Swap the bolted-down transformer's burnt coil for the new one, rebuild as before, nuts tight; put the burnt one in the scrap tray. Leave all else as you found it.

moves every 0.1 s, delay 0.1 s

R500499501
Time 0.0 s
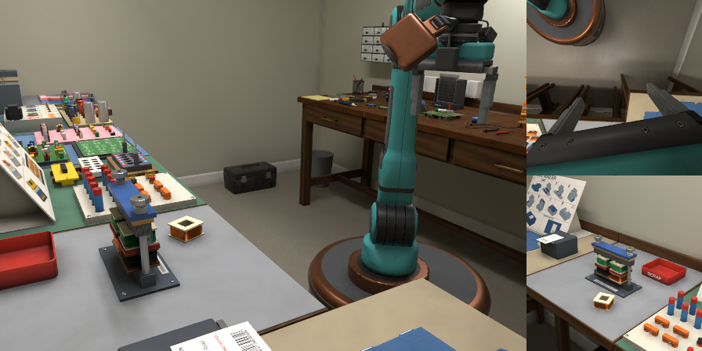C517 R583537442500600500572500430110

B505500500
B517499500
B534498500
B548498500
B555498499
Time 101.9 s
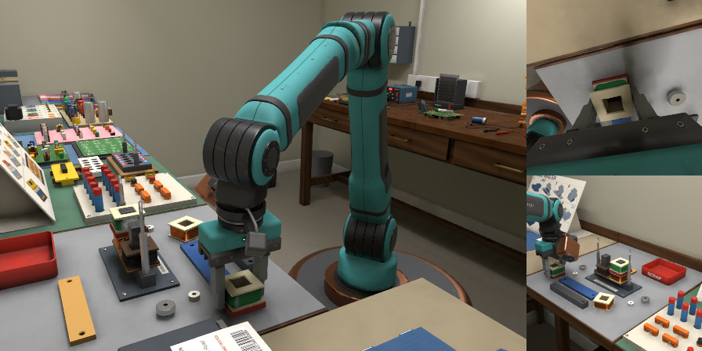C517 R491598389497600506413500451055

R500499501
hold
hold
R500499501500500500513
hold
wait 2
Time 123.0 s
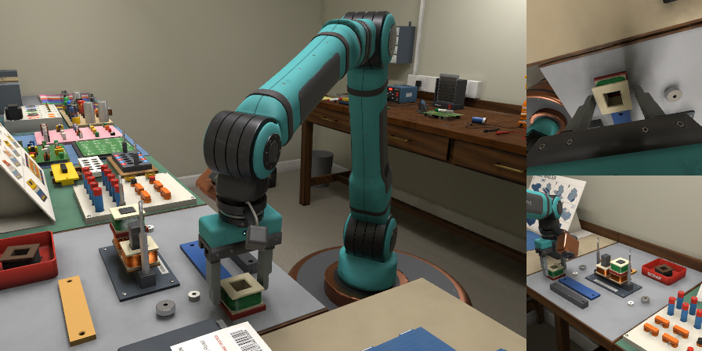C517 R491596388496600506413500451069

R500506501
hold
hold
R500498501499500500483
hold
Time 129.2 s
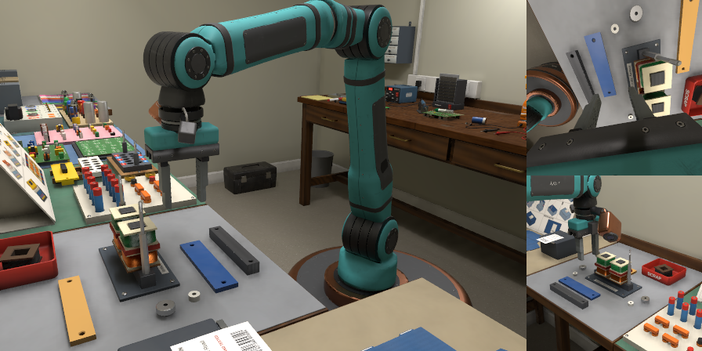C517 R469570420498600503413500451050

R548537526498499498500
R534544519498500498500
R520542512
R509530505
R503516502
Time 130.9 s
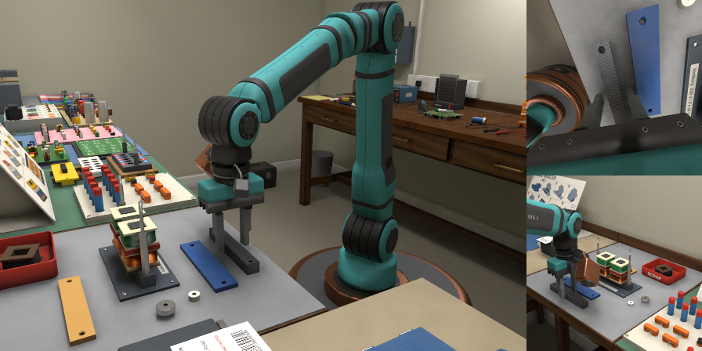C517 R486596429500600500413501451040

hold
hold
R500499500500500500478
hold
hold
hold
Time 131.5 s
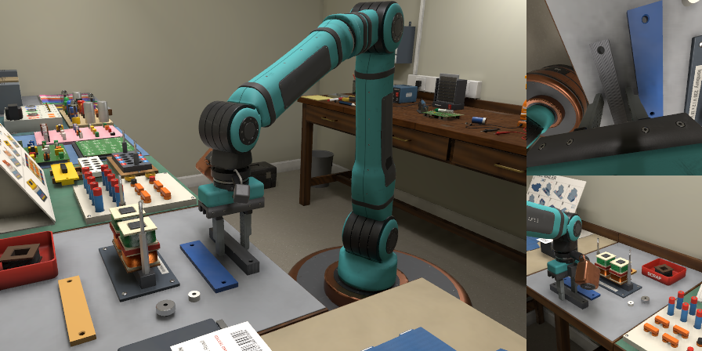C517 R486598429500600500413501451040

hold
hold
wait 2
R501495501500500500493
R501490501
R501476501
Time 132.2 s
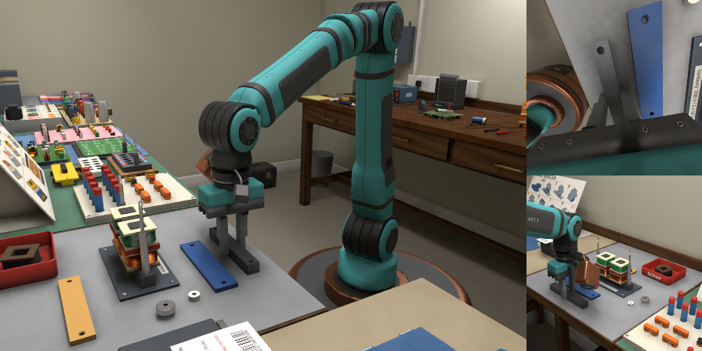C517 R486598429500600500413501451024

R500457501
R500439501
R499430500
R495429499
R486432496
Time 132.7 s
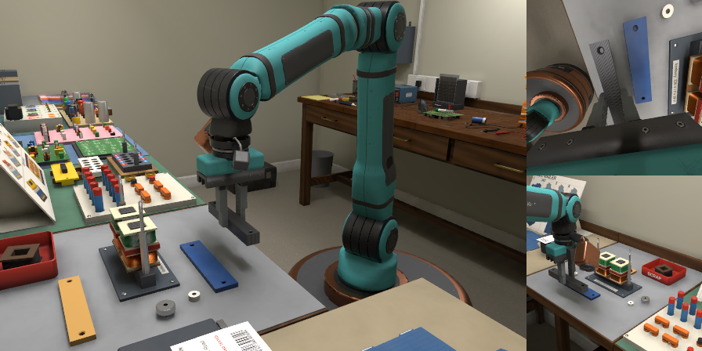C517 R486584429500600501413501451024

R474440492
R460450487
R448465483
R440480480
R437491479499500501500
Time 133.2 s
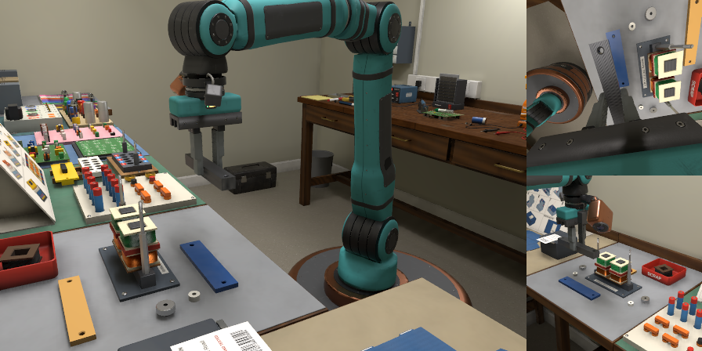C517 R474557425501600501413501451024

R436498479
R443502482
R455506486
R471506491
R486503496
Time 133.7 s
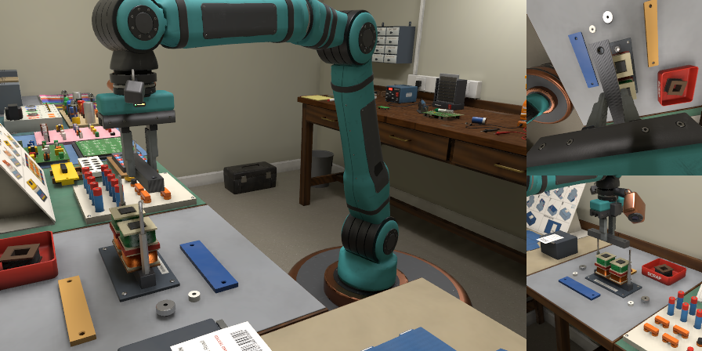C517 R450556417500600500413500451024

hold
hold
hold
R501500500
R501503500
R501506500
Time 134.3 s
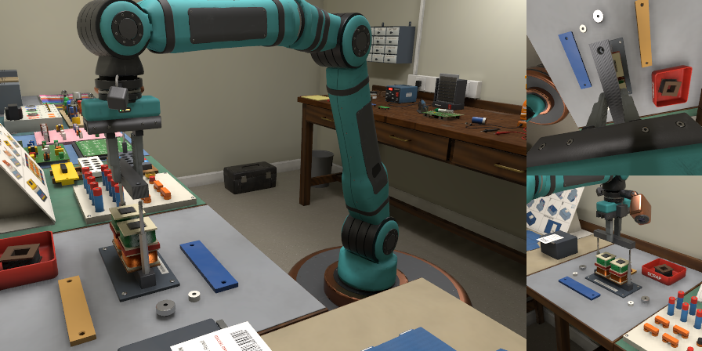C517 R445558415500600500413500451024

R501509501
R501513501
R501518501
R501523500
R501526501
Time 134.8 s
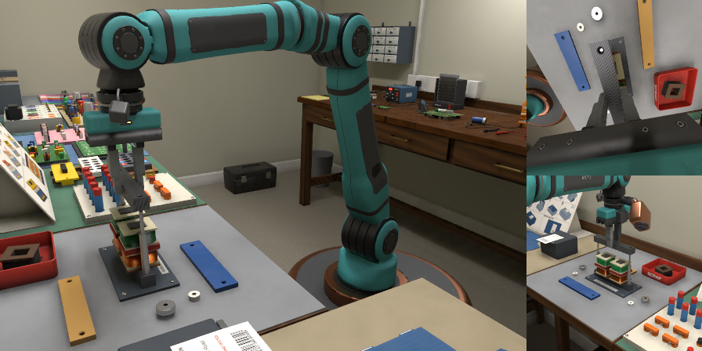C517 R445564415500600500413500451024

R501521501
R501515501
R501506501
hold
hold
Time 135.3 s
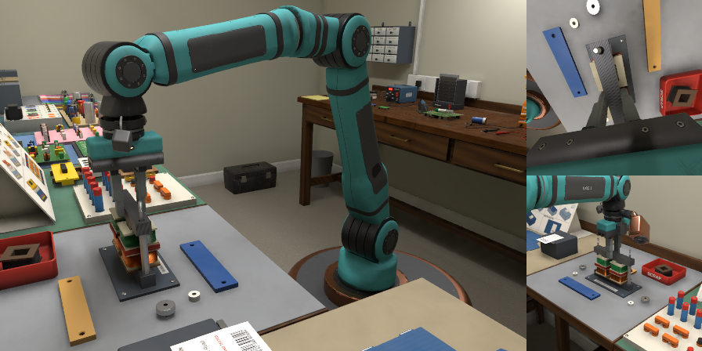C517 R445573415500600500413500451024

hold
R501500500500500500512
hold
hold
hold
R500492501
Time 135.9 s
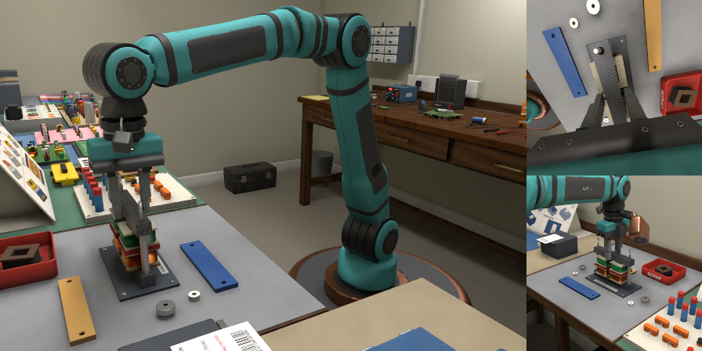C517 R445574415500600500413500451036

R500480501
R496472490500500500503
R488472471
R479482451500500500504
R473493439
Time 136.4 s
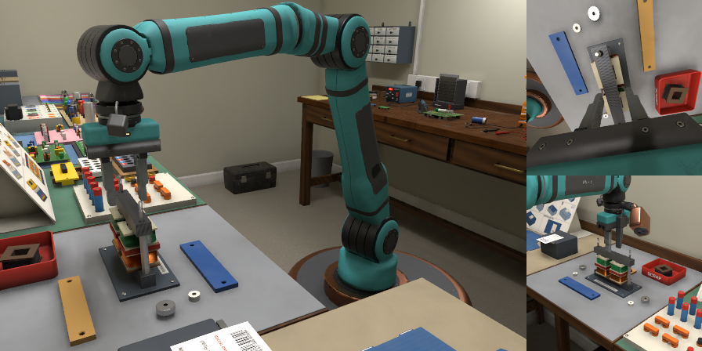C517 R444567414500600500413500451039

R473509439500500500503
R476527445
R482545457500500500503
R488558472
R493558486
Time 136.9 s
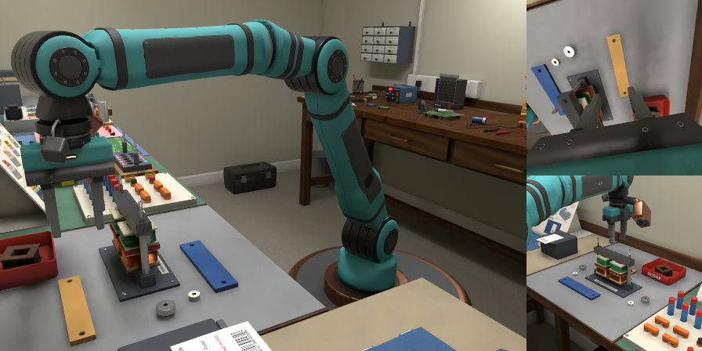C517 R432572388500600501413500451047

R498549495
R500532499
R501516500
hold
hold
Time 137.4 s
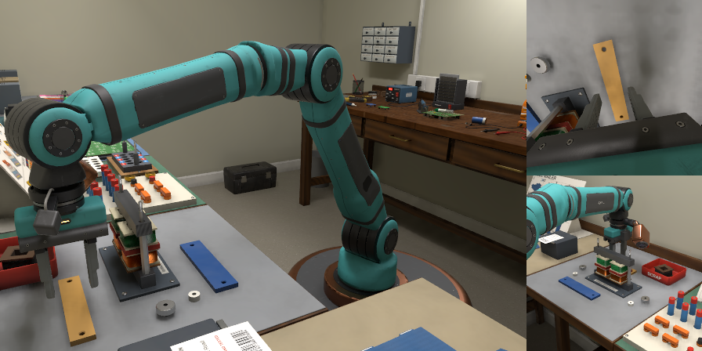C517 R431591384500600500413500451047

hold
R500506501
R500514501
R501519501
R501517500
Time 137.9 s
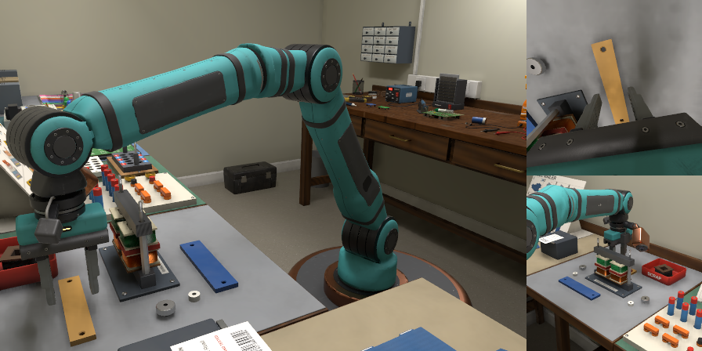C517 R431594384500600500413500451047

R501510501
hold
hold
hold
R501498500500500500481
hold
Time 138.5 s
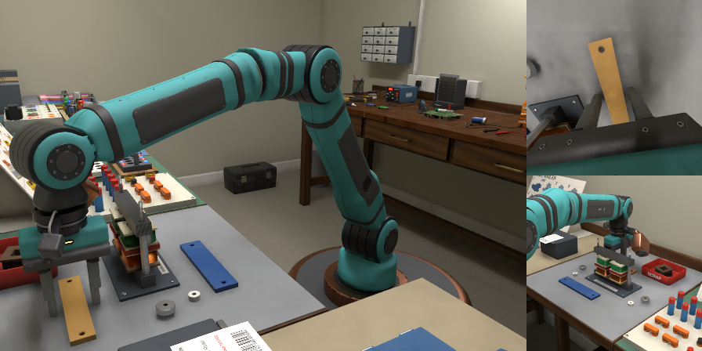C517 R431598385500600500413500451047

hold
hold
R500496501
R500490501499500500496
R500476501
R501457501
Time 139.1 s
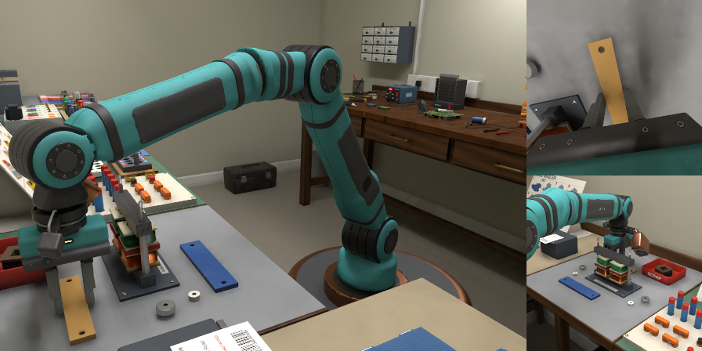C517 R431598384500600500413500451031

R501440501
R501430502
R503428507
R507430515
R513439528
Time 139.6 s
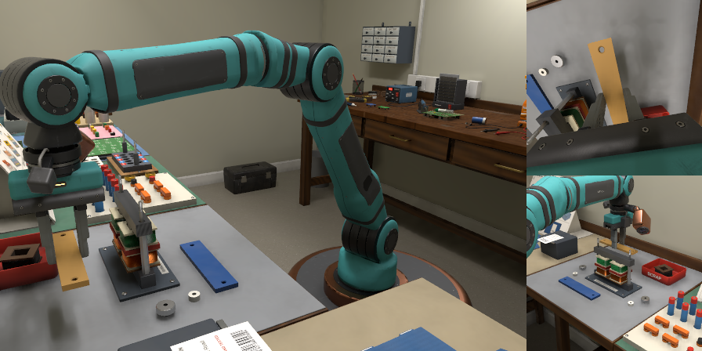C517 R431578385500600500413500451031

R519452542
R524470555
R528485562
R527498559
R522507547
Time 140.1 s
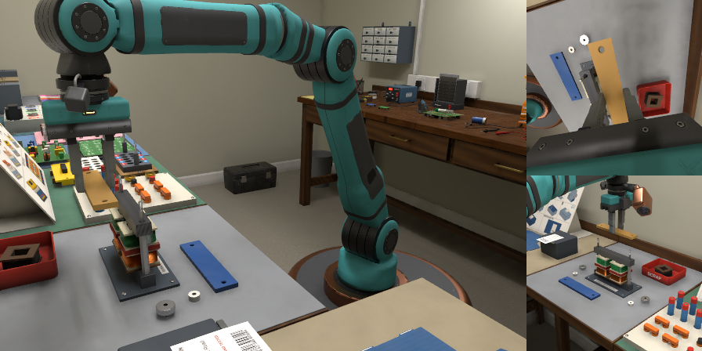C517 R439556402500600499413500451031

R514509531
R507507516
hold
hold
hold
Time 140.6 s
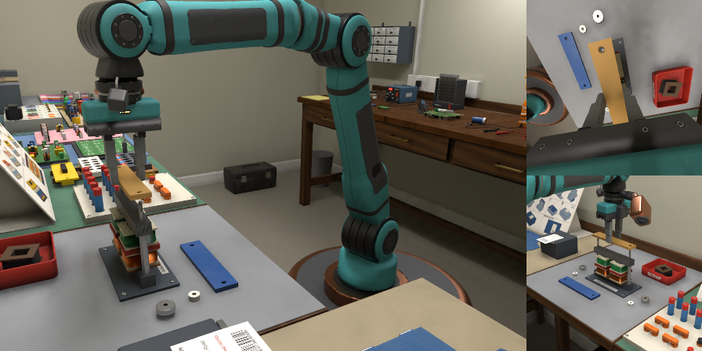C517 R445559415500600499413500451031

hold
R501500501
R501503501
R501507501
R500510500
R500515500
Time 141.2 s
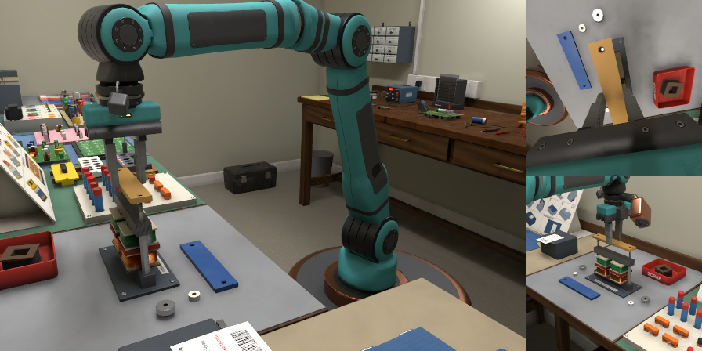C517 R445561415500600500413500451031

R500519500
R501519501
R501516501
R501509501
hold
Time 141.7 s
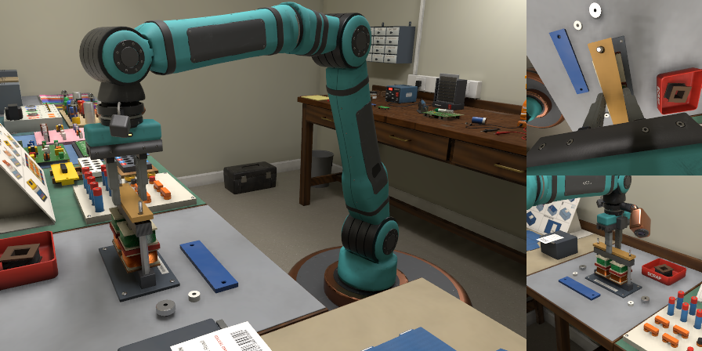C517 R444569415500600500413500451031

hold
hold
R501499501500500500513
hold
hold
hold
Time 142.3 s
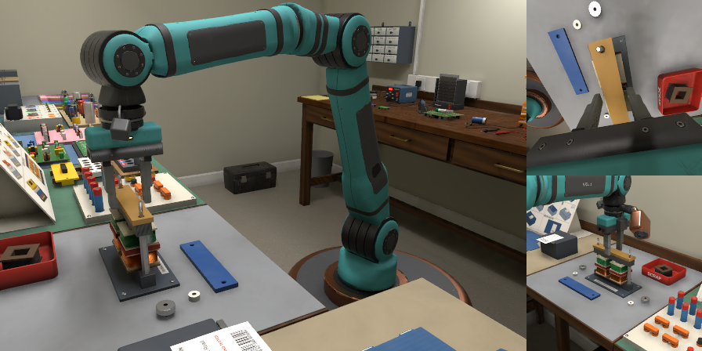C517 R445569415500600500413500451044

R501494500
R501487500
R512481501
R532479502500500500503
R553484504500500500505
R566493505
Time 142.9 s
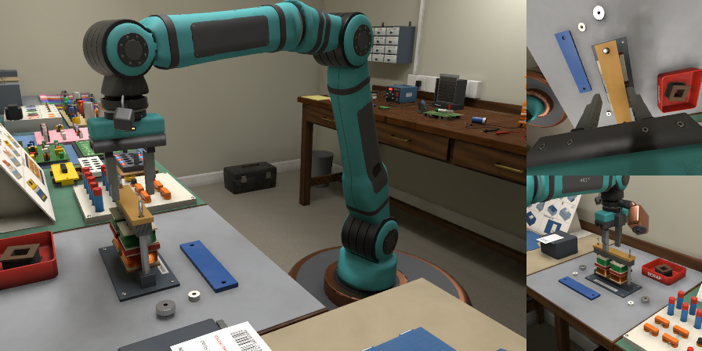C517 R446566415500600500413500451046

R564512505500500500503
R555532503
R540551502
R525561502
R513560502500499500503
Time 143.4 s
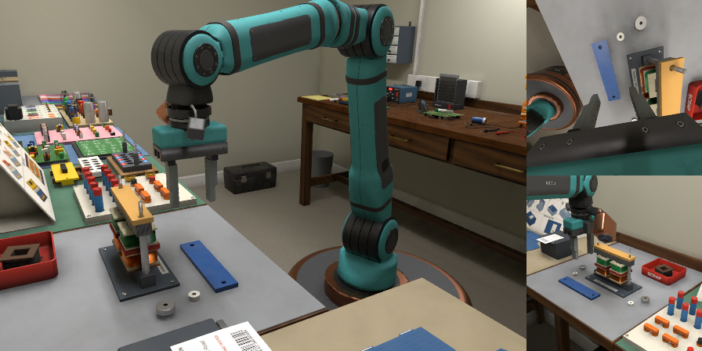C517 R472571417500600500413500451052

R505549502
R502532501
R501516501500500500500
hold
hold
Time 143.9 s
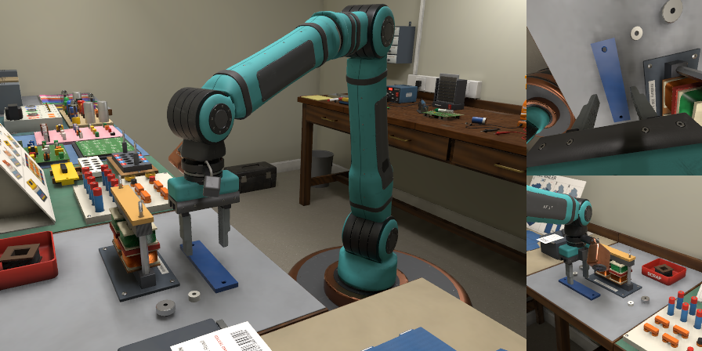C517 R475591417500600500413500450055

hold
R500507500
R500514500
R500519500
R501517501
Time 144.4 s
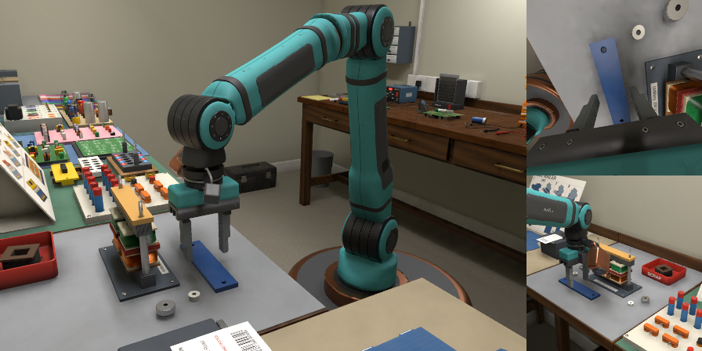C517 R475594417500600500413500451055

R501510501
hold
hold
hold
R500499501500500500480
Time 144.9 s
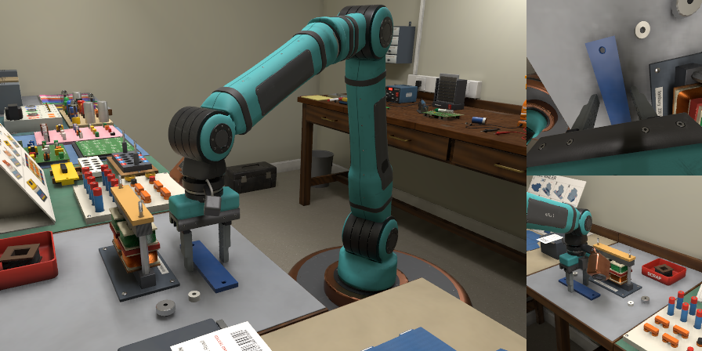C517 R475598417500600500413500451055

hold
hold
hold
R501496501
R501490501500500500495
R501476501
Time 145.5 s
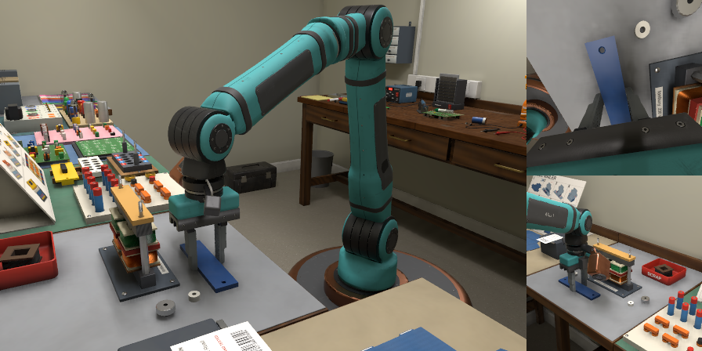C517 R475598417500600500413500451040

R500458501
R500442500
R499433500
R495430500
R488431500
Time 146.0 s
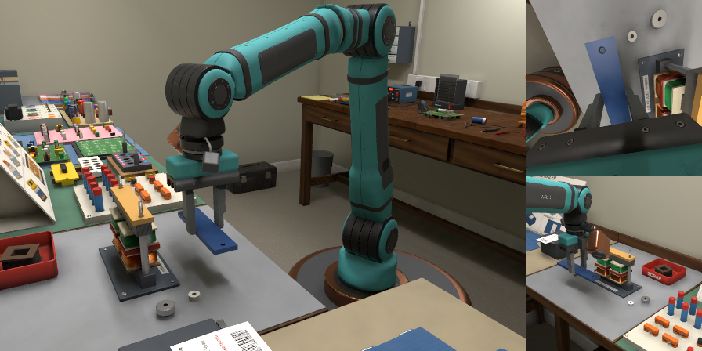C517 R475581417500600500413500451040

R476439500
R461451498
R447468498
R437484497
R440498498
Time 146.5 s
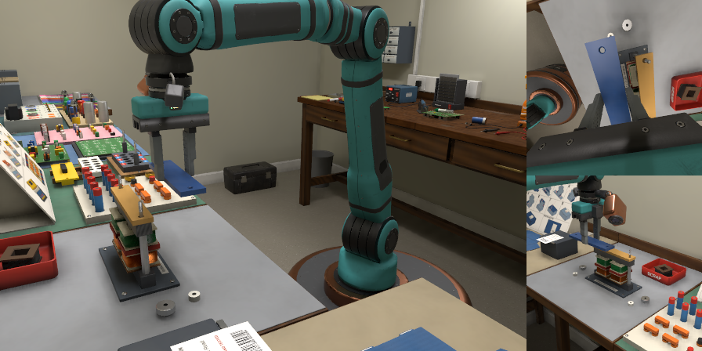C517 R464557416500600500413500450040

R452506498
R470508499
R485505500
hold
hold
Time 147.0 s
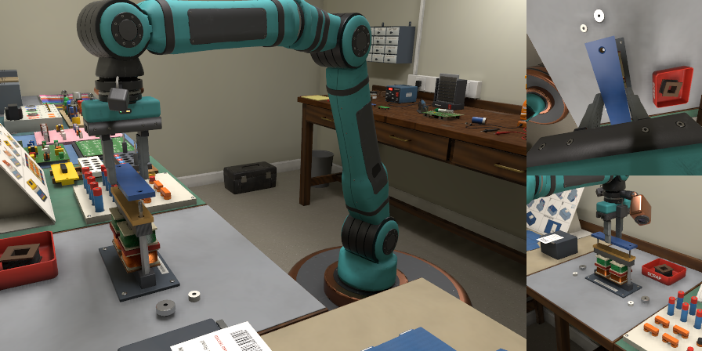C517 R445559415500600500413500450040

hold
R501501500
R501504500
R501509500
R501513500
R501517501
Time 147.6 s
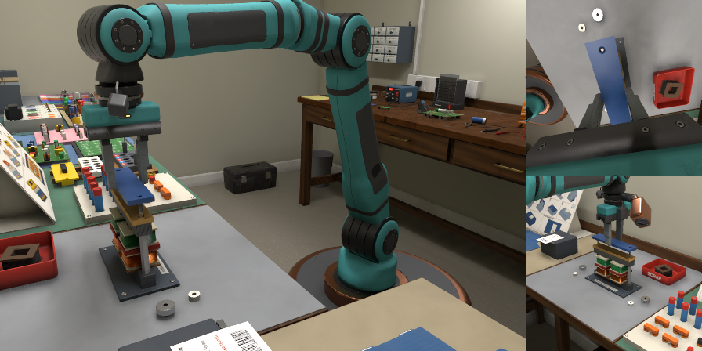C517 R444561415500600500413500451040

R501518501
R501513501
hold
hold
hold
hold
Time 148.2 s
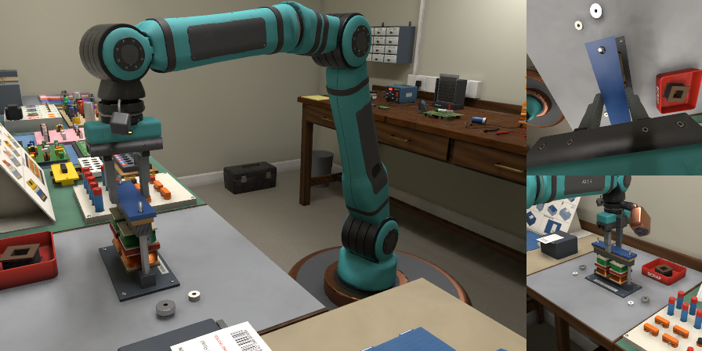C517 R445567415500600500413500451040

R501500500500500500512
hold
hold
hold
R501494501
R501486501
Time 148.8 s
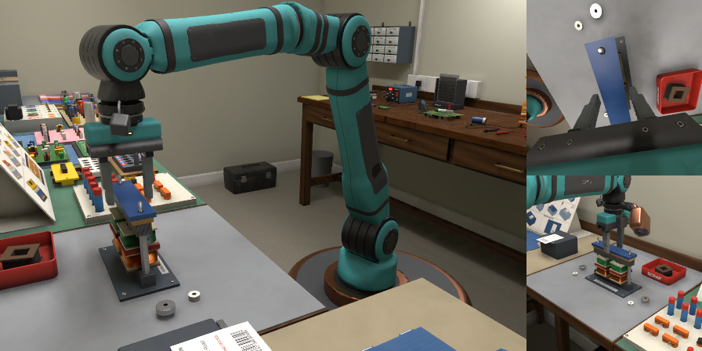C517 R445567415500600500413500451052

R500481506500489500497
R499481514500469500500
R498485529500451500500
R496489546500444500500
R495493558500443500496
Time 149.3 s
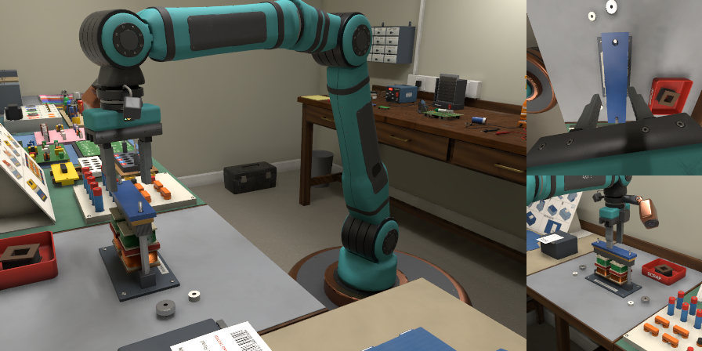C517 R444562419500600500430500428049

R494498560500443501500
R495505555500441501497
R496513547500440501500
R497524540500450500496
R497539534500469500500
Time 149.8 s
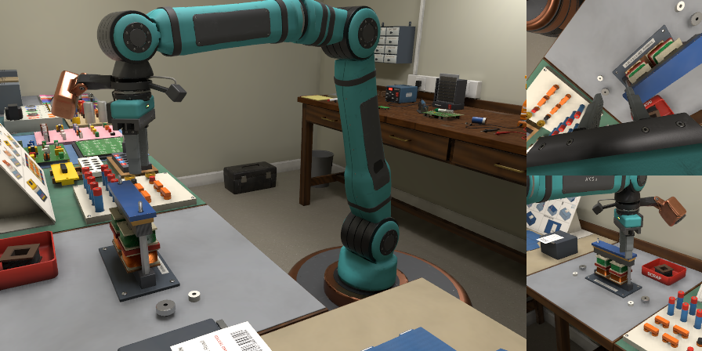C517 R442562442500600500509500400042

R498551526
R499560517
R500557508500500500496
R501546503
R501530501
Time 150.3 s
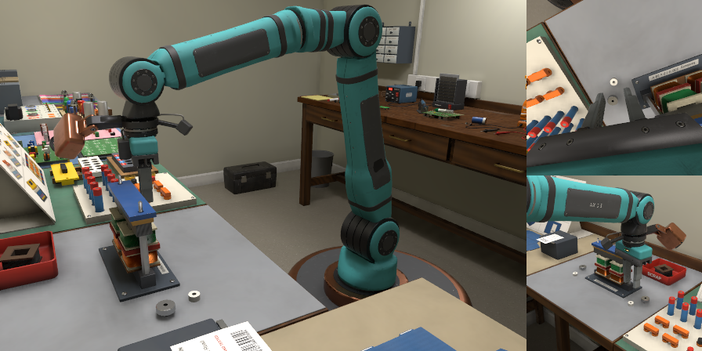C517 R441583452500600500536500407034

hold
hold
hold
hold
hold
R501507500
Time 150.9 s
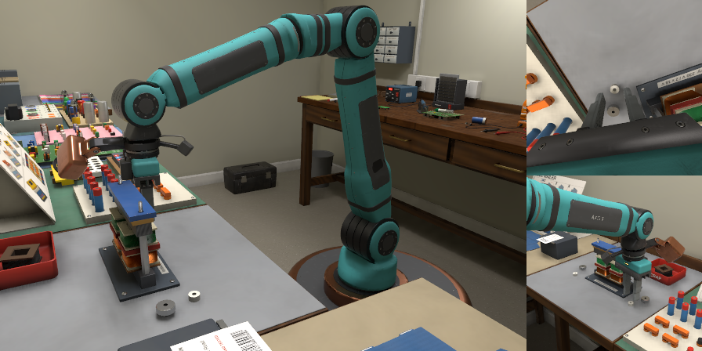C517 R441591452500600500536500407034

R501515500
R501520500
R501518500
hold
R501505501500500501479
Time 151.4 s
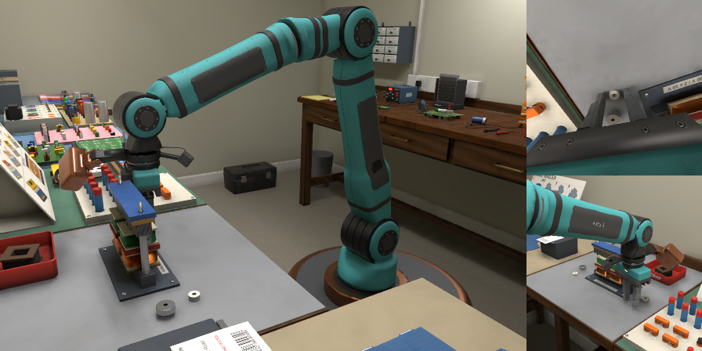C517 R441597452500600500536500407034

hold
R501499500
hold
R501498500
R501493500
R501485500500498500500
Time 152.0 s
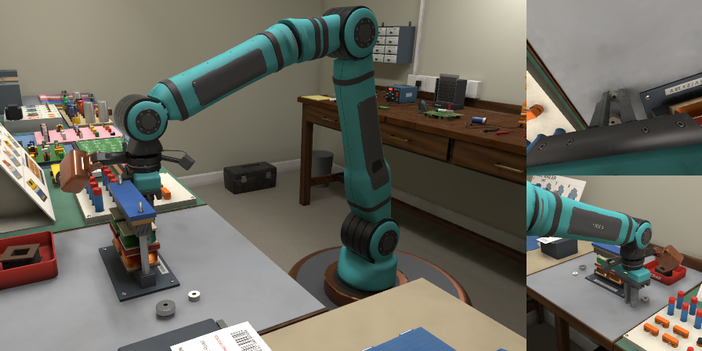C517 R441598452500600500536500407017

R501470500500491500500
R501455500500482500500
R501444501500476500500
R501438500500473500500
R500437497500472500500
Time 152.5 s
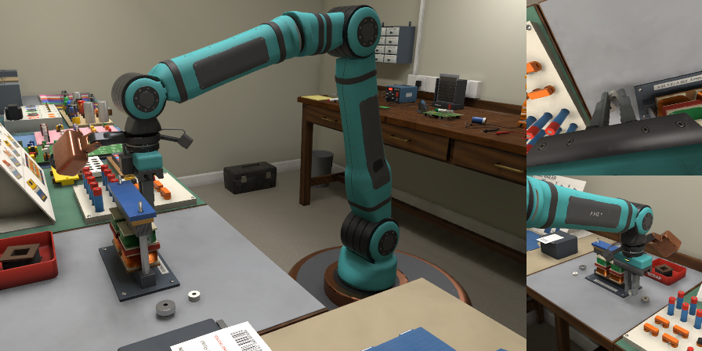C517 R441585452500600500551500414017

R499438493500471499500
R496442483500466499500
R494450473500462500500
R491467459500462500500
R489485452500466500500
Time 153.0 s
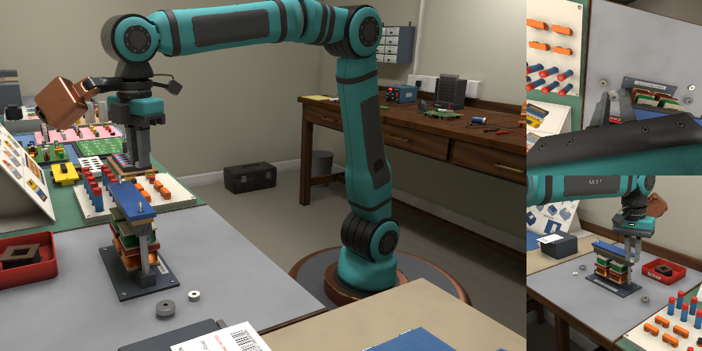C517 R440560448500600500584500446017

R490501456500471499500
R493509467499476499500
R497508483499485500500
hold
hold
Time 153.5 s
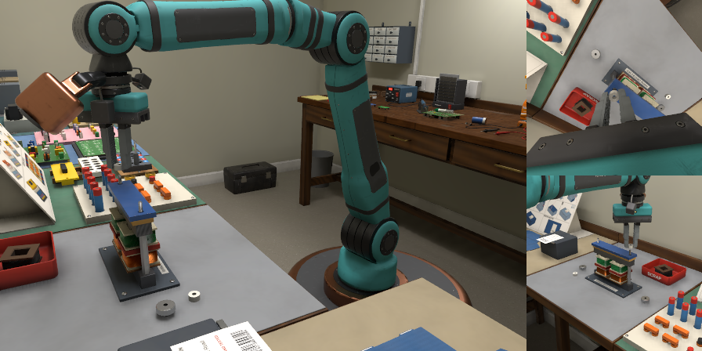C517 R436558432500600500599500483017

hold
hold
R501501500
R501503500
R501505500
R501505500
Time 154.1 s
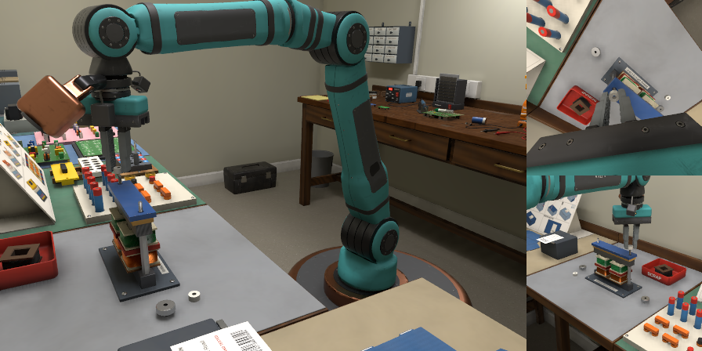C517 R435560431500600500599500487016

R501505500
R501506500
R501506501
R501506501
R501506501
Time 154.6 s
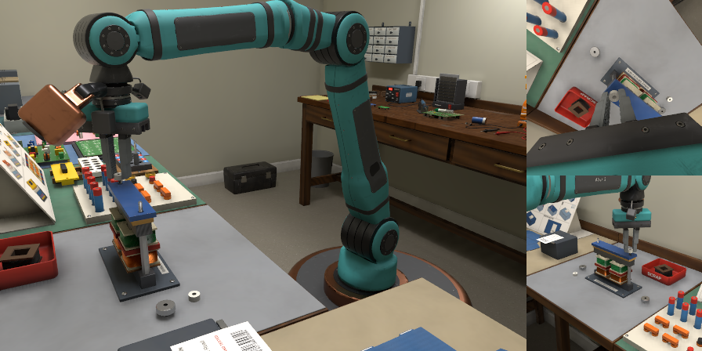C517 R435563431500600500599500487016

R501506500
hold
hold
hold
R501499501500500500513
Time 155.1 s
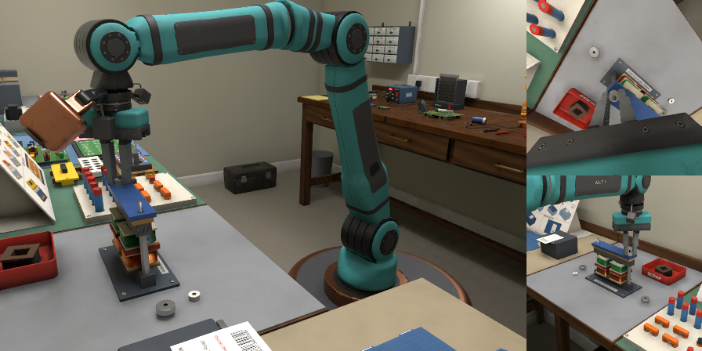C517 R435565431500600500599500486016

hold
hold
hold
R501496500
R501489500
R500482504500495500503
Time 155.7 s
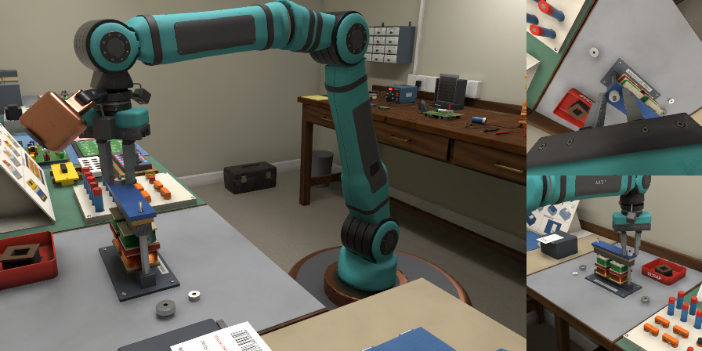C517 R435565431500600500599500486029

R495479517500479500500
R490482533500461500506
R484493546500447500500
R483507551500442500504
R487529541500439500500
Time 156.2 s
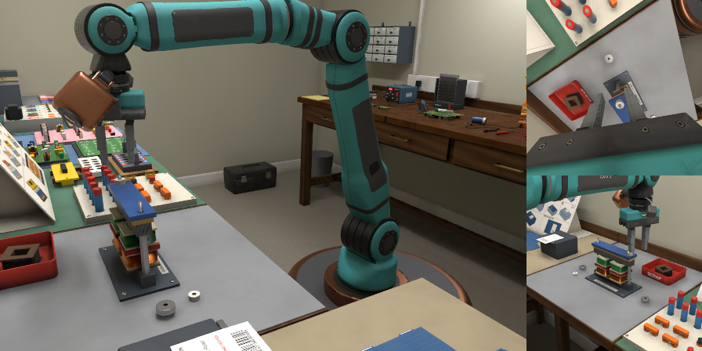C517 R432559442500600500595500531039

R492548527500438500503
R497562512501439500500
R499566504501442500500
R501556501501452500500
R501542500500464500500
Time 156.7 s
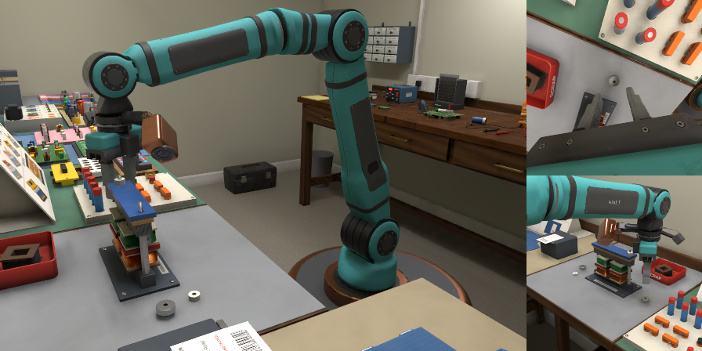C517 R429578451500600500543500590042

R501522500500479500500
R501509500
hold
hold
hold
R501507501
